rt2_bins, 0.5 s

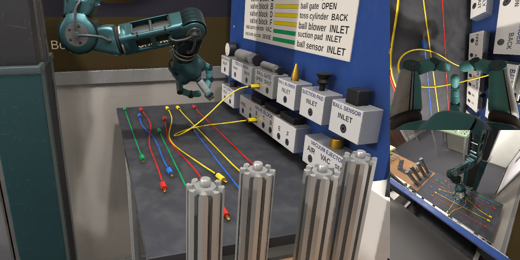R 348 76 129, 56 35 -75, 80 -47 38, 22, tips 0 -19 136, 16 9 137, -17 10 136. Base. Camera 55 -895 375, 25 91 -34, 97 -26 1

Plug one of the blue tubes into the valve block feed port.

0 108 128 70 127 144 196 218 128 128 128 128 128 128 128 128 128 128 128 128
